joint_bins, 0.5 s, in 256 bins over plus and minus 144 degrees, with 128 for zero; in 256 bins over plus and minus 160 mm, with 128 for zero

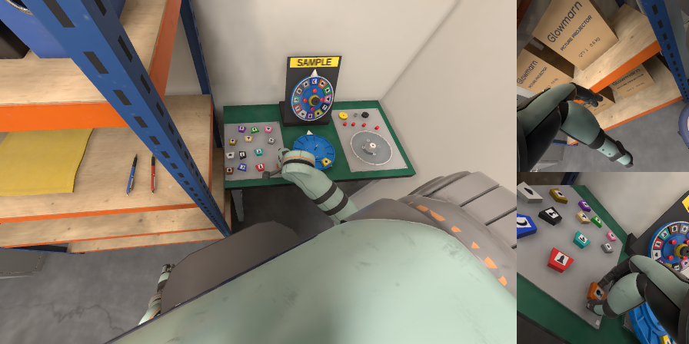R joints -8 21 -17 130 20 -102 78, 344 -255 323, 0 -1 -100, 91 -41 0, 12, tips 13 22 104, 13 57 106, 5 36 62. L joints -29 16 -20 89 -19 -20 45, 177 244 81, 0 0 -100, -100 0 0, 81, tips 13 10 103, 18 -89 104, 3 -90 105. Torso joints 270. Base. Camera 100 -29 903, 39 -22 -89, -42 -91 4

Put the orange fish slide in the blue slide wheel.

128 128 128 128 128 128 128 0 129 134 126 129 122 126 128 128 126 128 128 128 128 128 128 128 255 128 128 128 128 128 128 128 128 128 128 128 128 128
